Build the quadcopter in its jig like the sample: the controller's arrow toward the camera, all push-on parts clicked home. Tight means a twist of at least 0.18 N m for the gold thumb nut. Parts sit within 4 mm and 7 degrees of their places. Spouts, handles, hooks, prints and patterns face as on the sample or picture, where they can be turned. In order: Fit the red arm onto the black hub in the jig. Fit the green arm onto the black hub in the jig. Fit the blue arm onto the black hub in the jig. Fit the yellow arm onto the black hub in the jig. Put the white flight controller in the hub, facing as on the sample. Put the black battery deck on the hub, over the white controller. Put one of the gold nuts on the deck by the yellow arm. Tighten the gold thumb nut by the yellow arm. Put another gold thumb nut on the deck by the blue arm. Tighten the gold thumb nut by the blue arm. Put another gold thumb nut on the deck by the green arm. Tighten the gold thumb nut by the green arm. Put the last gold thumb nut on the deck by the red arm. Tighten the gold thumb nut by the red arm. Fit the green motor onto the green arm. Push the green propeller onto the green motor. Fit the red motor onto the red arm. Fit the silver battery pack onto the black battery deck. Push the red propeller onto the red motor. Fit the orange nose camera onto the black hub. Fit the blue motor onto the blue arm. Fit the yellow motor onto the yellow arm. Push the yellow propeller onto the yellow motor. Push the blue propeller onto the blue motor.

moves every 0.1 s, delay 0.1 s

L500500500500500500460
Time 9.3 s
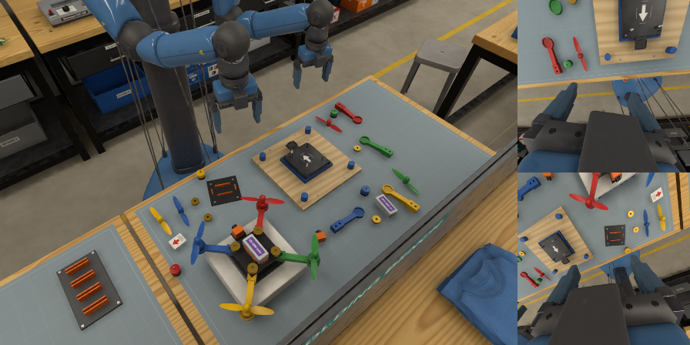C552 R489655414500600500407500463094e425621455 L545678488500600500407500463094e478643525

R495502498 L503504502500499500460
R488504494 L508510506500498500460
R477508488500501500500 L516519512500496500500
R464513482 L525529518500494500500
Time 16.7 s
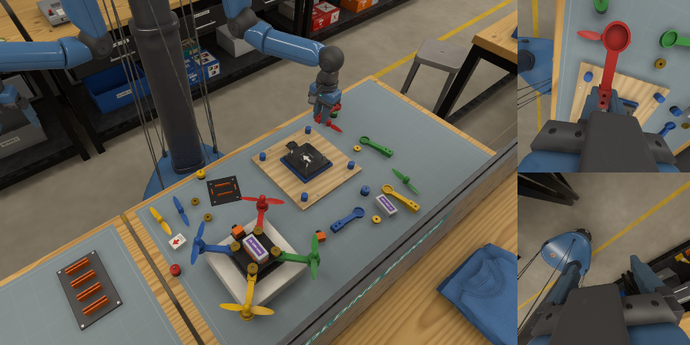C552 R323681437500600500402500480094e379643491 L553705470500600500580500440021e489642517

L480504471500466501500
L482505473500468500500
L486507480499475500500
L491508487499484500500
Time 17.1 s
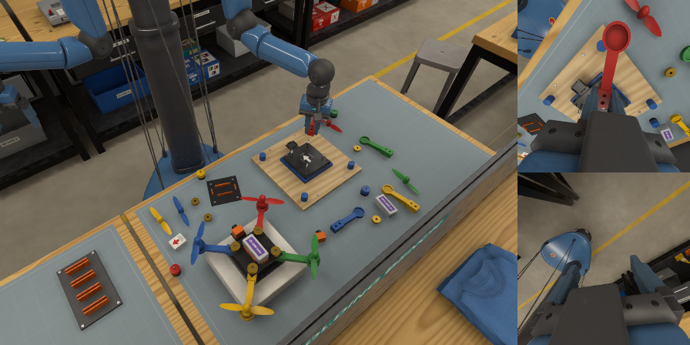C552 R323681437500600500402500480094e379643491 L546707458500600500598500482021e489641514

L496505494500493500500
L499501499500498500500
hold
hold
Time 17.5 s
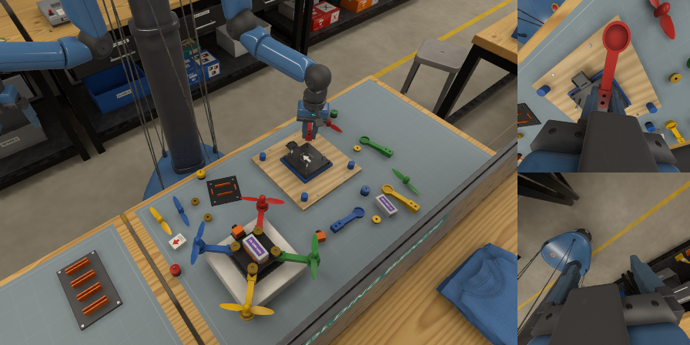C552 R323681437500600500402500480094e379643491 L545709457500600500599500488021e489641513

L501500500
L501502500
L501504501
L500505501
L500505500
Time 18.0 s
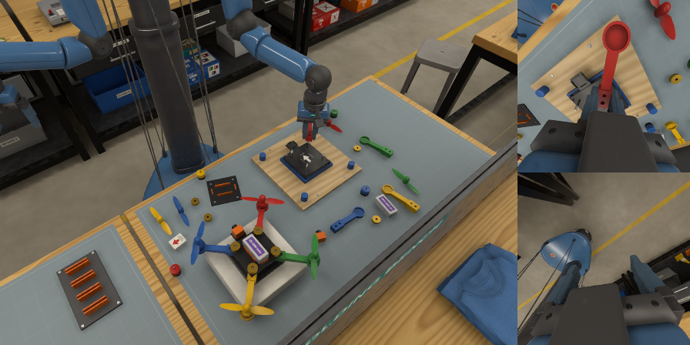C552 R323681437500600500402500480094e379643491 L545710457500600500599500488021e489641513

L500506500
L500505500
L500505500
L500505500
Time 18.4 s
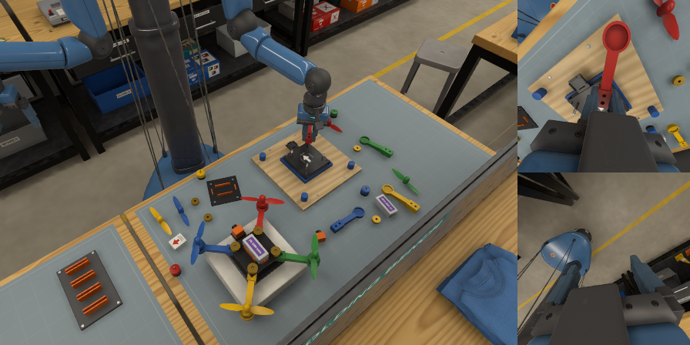C552 R323681437500600500402500480094e379643491 L545712457500600500599500488021e489641513

L500505500
L500505500
L500505500
L500505501
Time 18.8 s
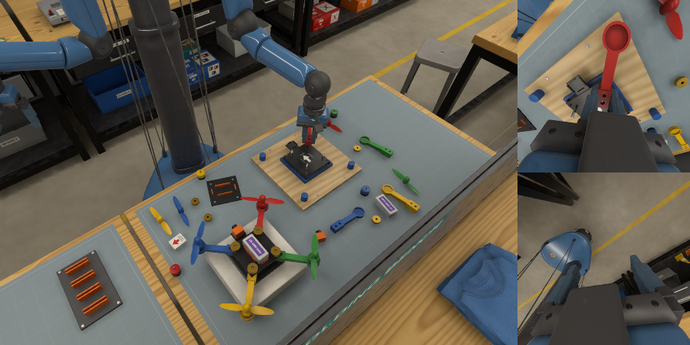C552 R323681437500600500402500480094e379643491 L545715457500600500599500488021e490641512

L500505501
L500505500
L500505500
L499505500
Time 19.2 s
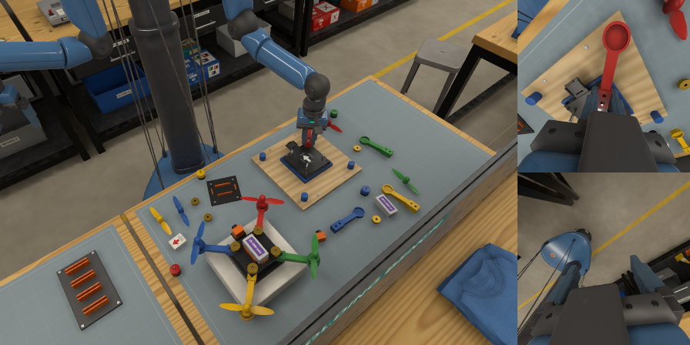C552 R323681437500600500402500480094e379643491 L545717457500600500599500488021e490641512

L500505500
L500505500
L500503500
hold
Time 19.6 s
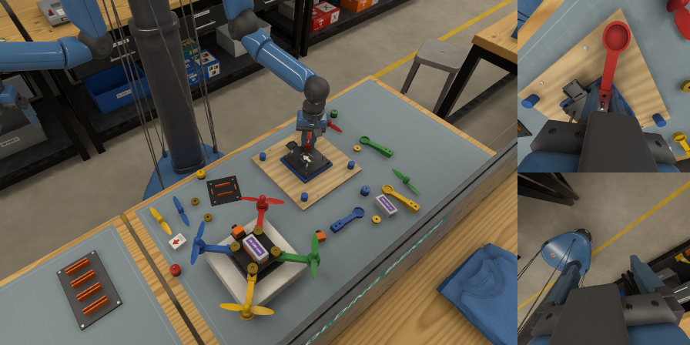C552 R323681437500600500402500480094e379643491 L545720457500600500599500488021e490641512

hold
L500501500500500500512
hold
hold
hold
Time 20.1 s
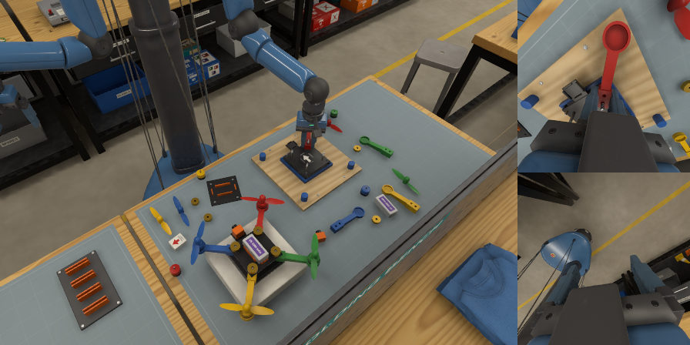C552 R323681437500600500402500480094e379643491 L545720457500600500599500488033e490641512

L500498500
L500491500
L500482500
L500469500
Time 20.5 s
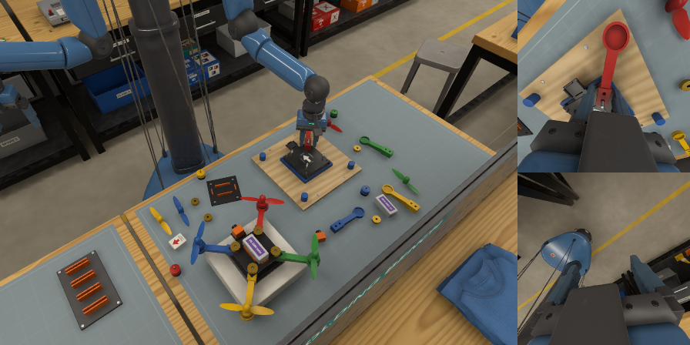C552 R323681437500600500402500480094e379643491 L545716457500600500599500488033e490641512

L500459501
L500454501
L500453500
L500453500
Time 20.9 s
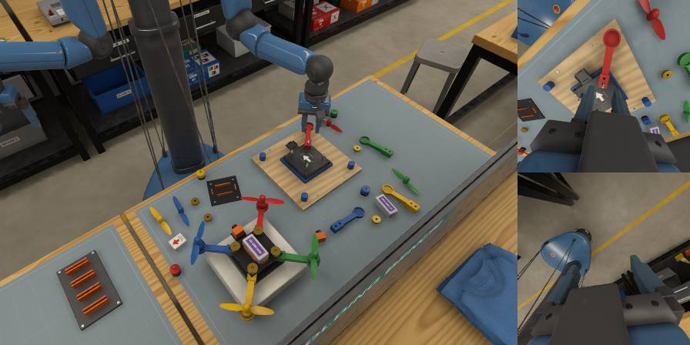C552 R323681437500600500402500480094e379643491 L545696457500600500599500488033e488641514

L500457500
L500468500
L500479499
L500491500
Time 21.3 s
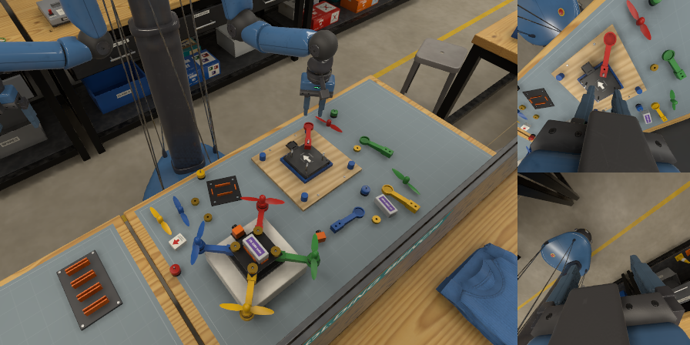C552 R323681437500600500402500480094e379643491 L545682457500600500599500488033e490641512

L500498500
hold
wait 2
B504504499
B510509498
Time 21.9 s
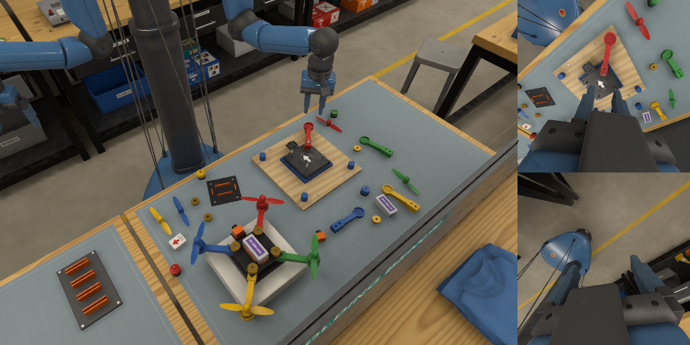C552 R323681437500600500402500480094e379643491 L545681457500600500599500488033e491641512

B518516496
B524521495
B529526494
B532529493
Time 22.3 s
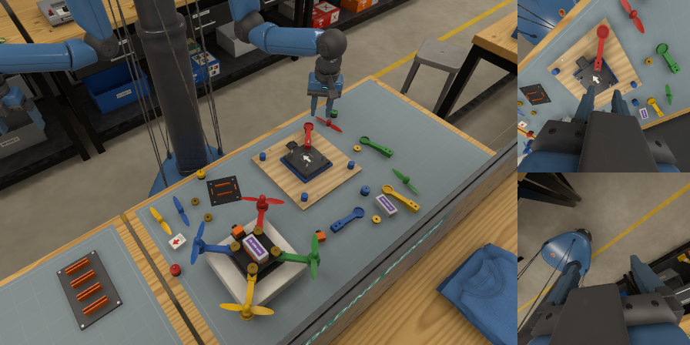C552 R332681434500600500402500481094e391643486 L554681450500600500599500487033e502641505

B534531492
B536531492
B536531492
B534530492
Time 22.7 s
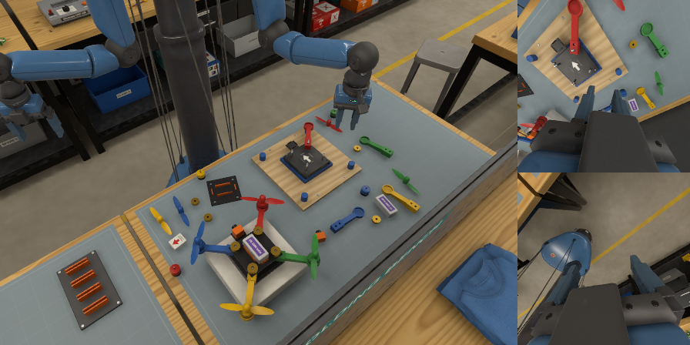C552 R349681426500600500401500484094e408643477 L571681437500600500599500485033e520641493

B532529492
B528526493
B523521495
B517515497
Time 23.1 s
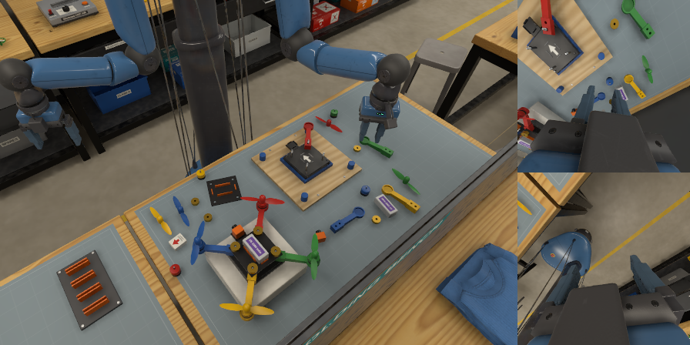C552 R364681419499600500401499486094e423643469 L586682425500600500598500482033e535641483

R497500502500500499500 B512510498
hold
hold
hold
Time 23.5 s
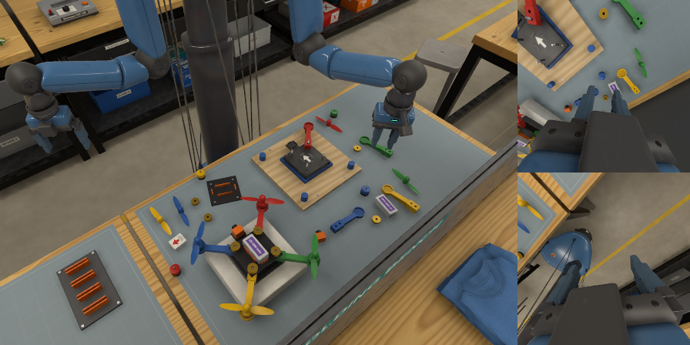C552 R368681417500600500401500486094e426643467 L590682422500600500598500482033e539641481

hold
hold
hold
hold
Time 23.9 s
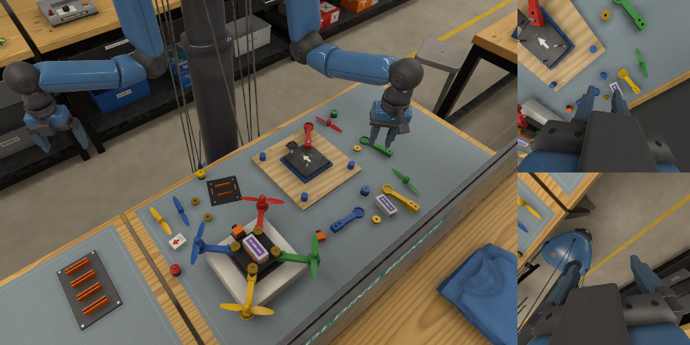C552 R367681417500600500401500486094e426643467 L589681422500600500598500482033e538641481

hold
hold
hold
R499501501 L499501501
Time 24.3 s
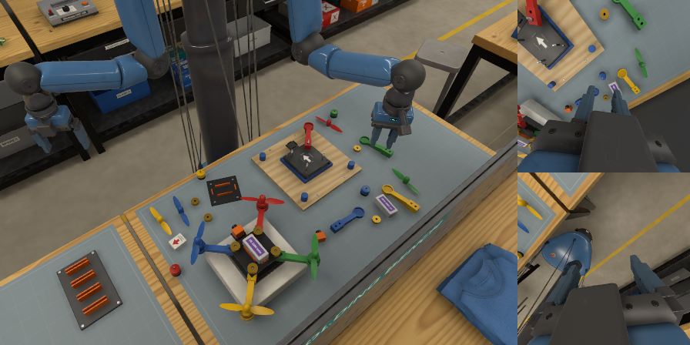C552 R367681417500600500401500486094e426643467 L590681422500600500598500482033e538641481

R500507500e500507500 L500507500e500507500
R501514500e500516500 L501515500e500515500
R501520500e500520500 L501521500e500520500
R500525499e501520501 L500525500e499520501
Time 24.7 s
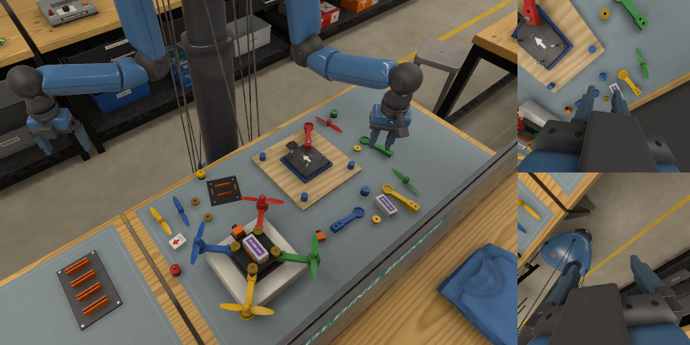C552 R367685417500600500401500486094e426649467 L590686422500600500598500482033e538646481

R500523500e501520501 L499523500e500520500
R500520501e500520500 L499520500e500520500
R499520500e500520500 L500519500e500520500
R500519500e500520500 L500519500e500520500
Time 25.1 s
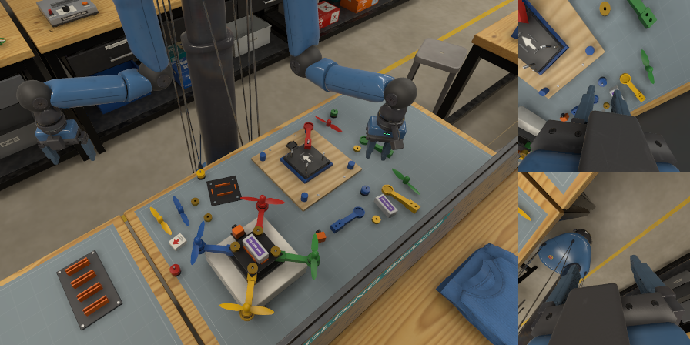C552 R367696417500600500401500486094e426658467 L590697422500600500598500482033e538655481

R500519500e500520500 L500519500e500520500
R500518500e500520500 L500518500e500520500
R500514500e499520499 L500513500e501520499
R500506500e499512499 L500506500e501512499
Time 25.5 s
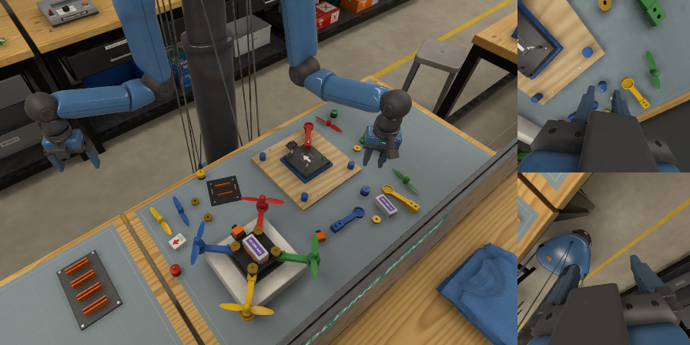C552 R367704417500600500401500486094e426667467 L590705422500600500598500482033e538664481

hold
hold
hold
hold
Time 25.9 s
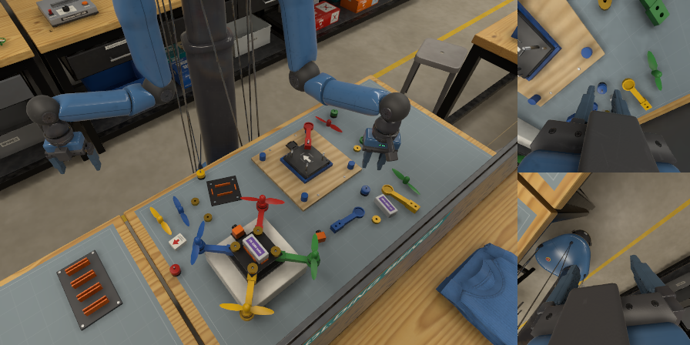C552 R367705417500600500401500486094e426667467 L590706422500600500598500482033e538665481

L504503506500495500511
L510505513500489500500
L517509522500482500500
L523511530500475500500
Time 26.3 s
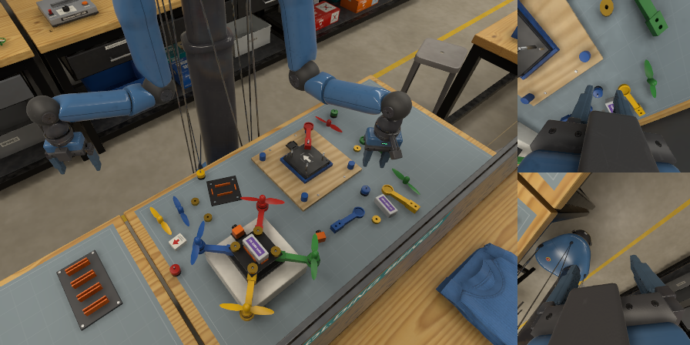C552 R367705417500600500401500486094e426667467 L594708428500600500600500498044e538665483

L526511534500471500500
L527508535500470500500
L527506536500469500500
L527504535501470499500
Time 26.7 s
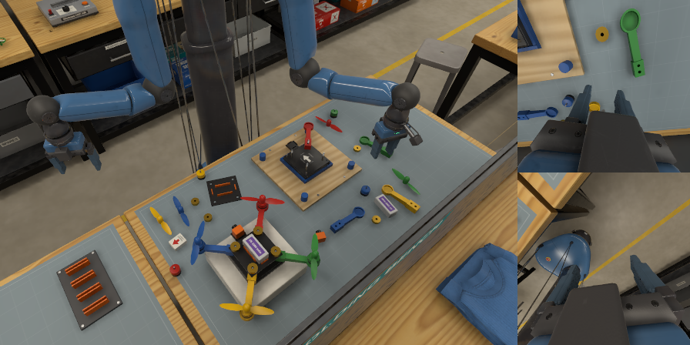C552 R367705417500600500401500486094e426667467 L606712444499600499590501543044e540666487

L525507533501471499500
L523511530500474500500
L515514520500484500500
L507513509501493500500
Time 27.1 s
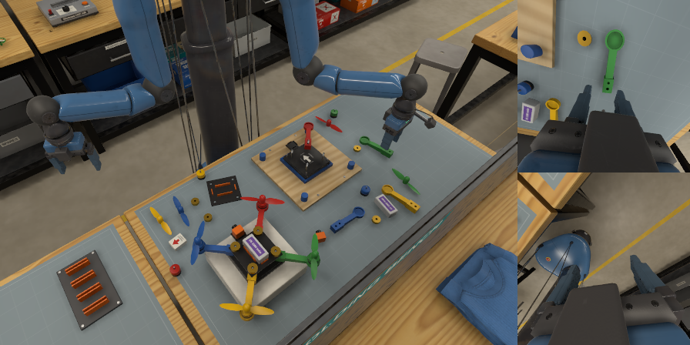C552 R367705417500600500401500486094e426667467 L615716456499600499569501573044e542665489

L502508502501497499500
hold
hold
L500500500
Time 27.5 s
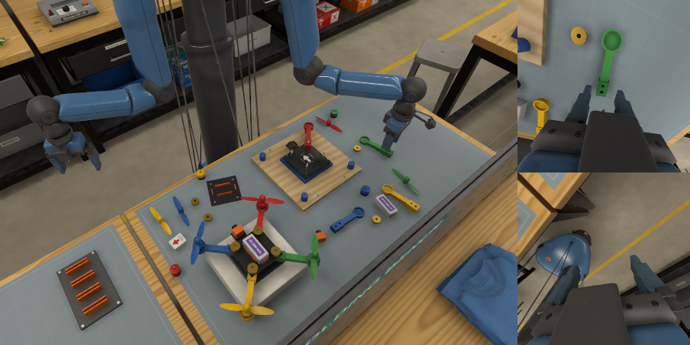C552 R367705417500600500401500486094e426667467 L615719457500600500567500574044e542665489

hold
L500505500
L501511499500501500500
L501516498
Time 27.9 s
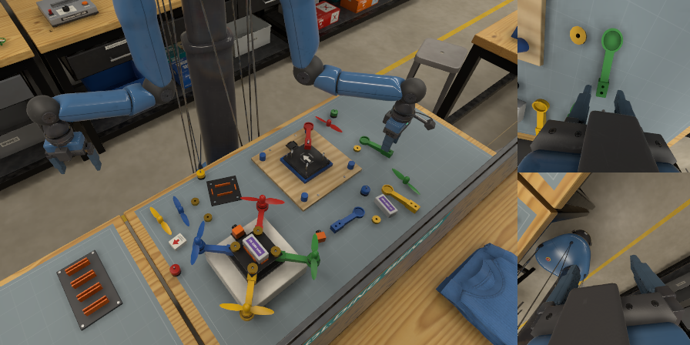C552 R367705417500600500401500486094e426667467 L615721457500600500567500574044e542665489

L500518497
L500517498
L500512500
L500506501
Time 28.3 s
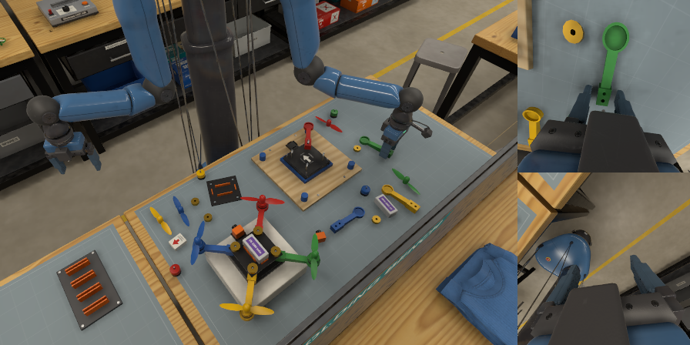C552 R367705417500600500401500486094e426667467 L616728456500600500567500574044e543665488

hold
hold
hold
L500500500499500500460
L500500500499500500460
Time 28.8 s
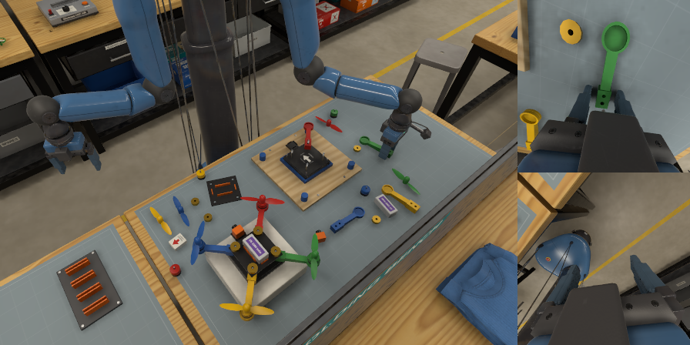C552 R367705417500600500401500486094e426667467 L615729456500600500567500574044e543665489

L500500500500500500460
L500499500500500500460
L500499500500500500471
hold
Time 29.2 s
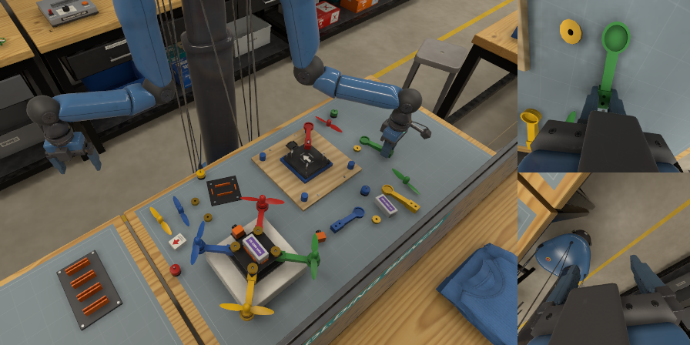C552 R367705417500600500401500486094e426667467 L615729456500600499567500574021e542665489

L500495500
L500487500
L496476499500505500500
L490463498500512500500
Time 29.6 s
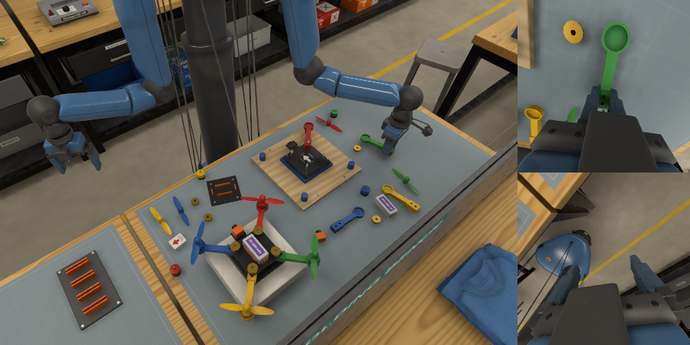C552 R367705417500600500401500486094e426667467 L615723456500600499570500572021e542666489

L484460496500520500500
L477468494501528501500
L473478494501532501500
L473485494500533501500
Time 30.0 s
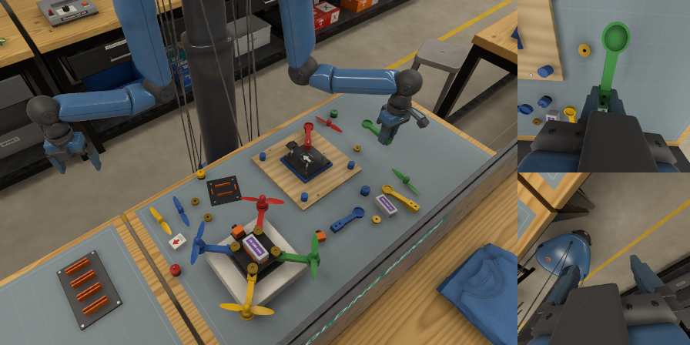C552 R367705417500600500401500486094e426667467 L606708453500600500592500540021e537667490

L474490493500533501500
L474493493500533500500
L474495494500533500500
L474497494500533501500
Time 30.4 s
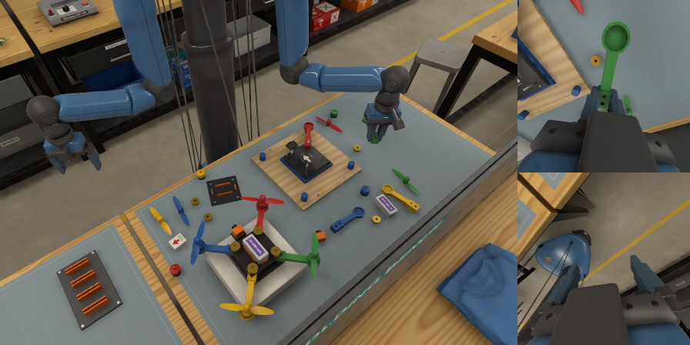C552 R367705417500600500401500486094e426667467 L594705450500600500599500489021e530667493

L474498494500533501500
L474499494500533500500
L474500494500533500500
L474501493500533501500
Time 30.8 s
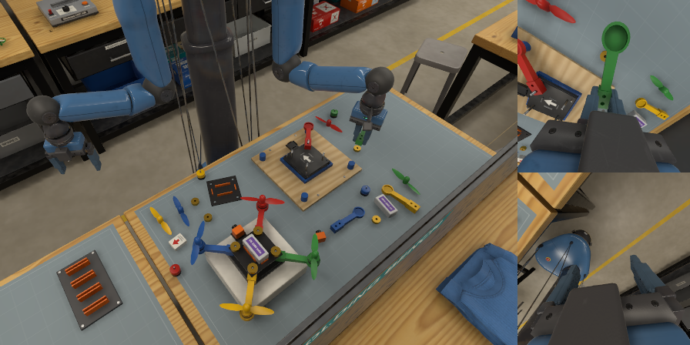C552 R367705417500600500401500486094e426667467 L582704447500600500581500442021e524668497

L474501494500532501500
L474501494500532500500
L474501494500533500500
L474502494500533500500
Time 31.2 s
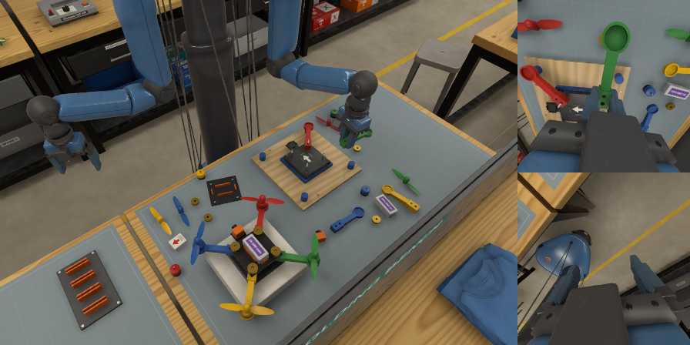C552 R367705417500600500401500486094e426667467 L572705444500600500548500413021e521667500

L474503493500532501500
L474505494500532501500
L479506495500527500500
L486508497500518500500
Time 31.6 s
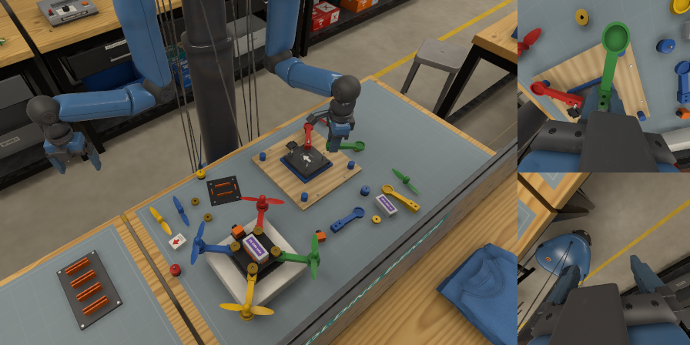C552 R367705417500600500401500486094e426667467 L560707441500600501497501400021e518667506

L492507498500510501500
hold
L500500500499501500500
L500500500
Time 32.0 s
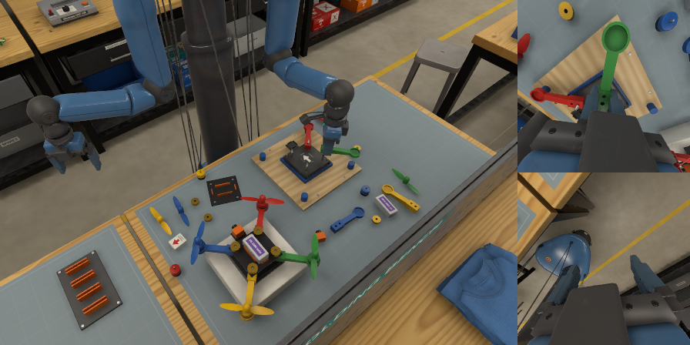C552 R367705417500600500401500486094e426667467 L558709441500600500487500401021e518667507

hold
hold
L500501500
L501503499
L501504499
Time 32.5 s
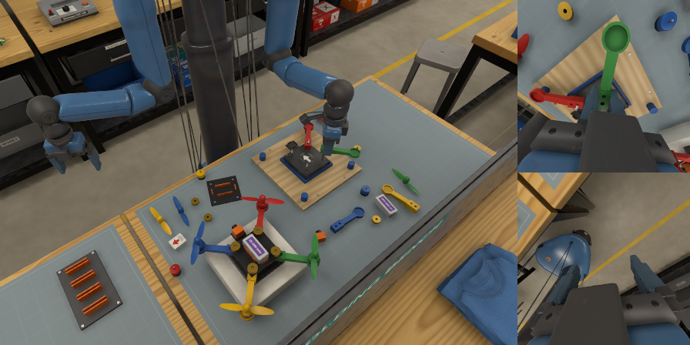C552 R367705417500600500401500486094e426667467 L558710441500600500487500401021e518667508

L500505500
L500505500
L500505500
L500505500
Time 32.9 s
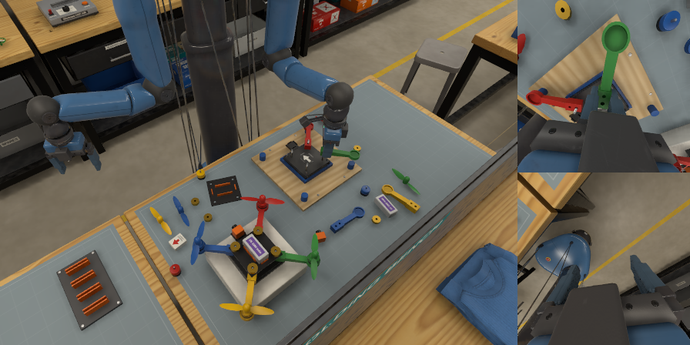C552 R367705417500600500401500486094e426667467 L558712440500600500487500401021e518667508

L500505500
L500505500
L500505500
L500505500
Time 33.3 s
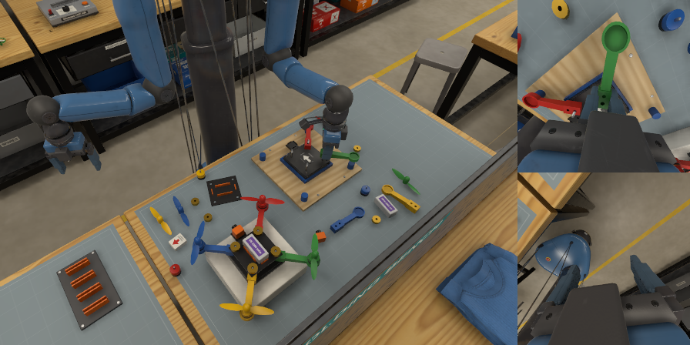C552 R367705417500600500401500486094e426667467 L558714440500600500487500401021e517667508

L500505500
L500505501
L500505501
L500505500
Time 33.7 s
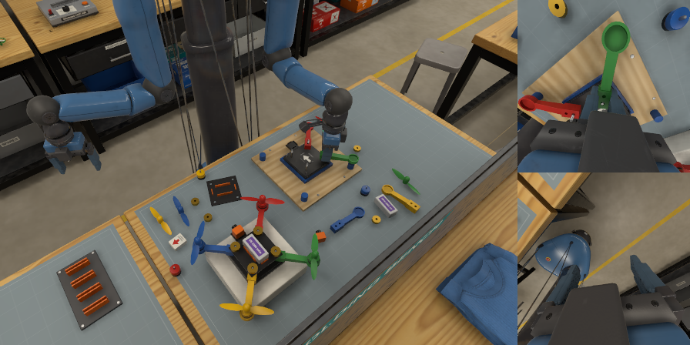C552 R367705417500600500401500486094e426667467 L558717441500600500487500401021e517667508

L500505500
L500505500
L500505500
L500504500
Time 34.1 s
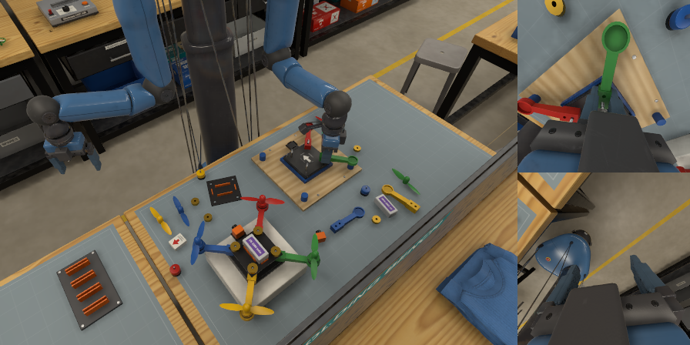C552 R367705417500600500401500486094e426667467 L558719440500600500487500401021e517667509

L500502500
L500501500
hold
hold
L500501500500500500523
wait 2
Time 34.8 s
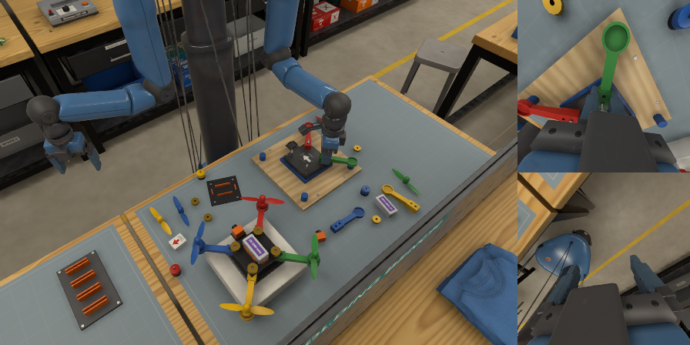C552 R367705417500600500401500486094e426667467 L558720440500600500487500401021e517667509

hold
hold
hold
L500497500
